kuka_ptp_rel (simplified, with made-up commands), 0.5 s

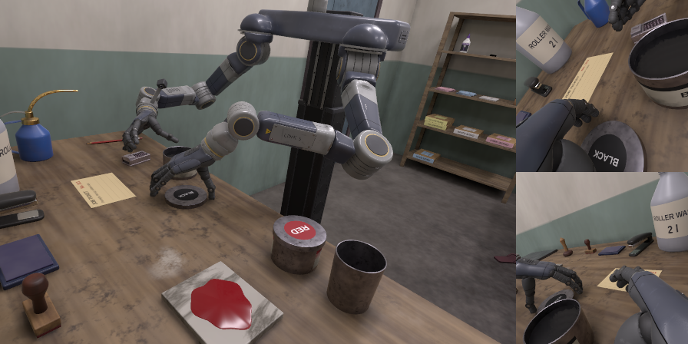R joints 68 47 -82 84 111 -49 -10, 519 -128 942, -11 85 -51, 96 22 18, 96, tips 15 -30 112, 21 124 112, 4 125 114, -13 125 110, -29 120 89. L joints 37 58 -74 82 62 -59 -9, 572 82 894, 3 -5 -100, -70 71 -5, 96, tips 15 19 119, 21 -113 120, 4 -114 121, -13 -114 117, -28 -110 98. Torso joints 580. Camera 966 651 1280, -69 -60 -41, -69 71 11

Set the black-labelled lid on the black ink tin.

R: PTP_REL {A1 -0.08, A2 0.05, A3 0.03, A4 -0.04, A5 0.01, A6 0.02, A7 0.05}
L: PTP_REL {A1 0.17, A2 -0.09, A3 -0.90, A4 -0.27, A5 -0.23, A6 0.95, A7 0.59}
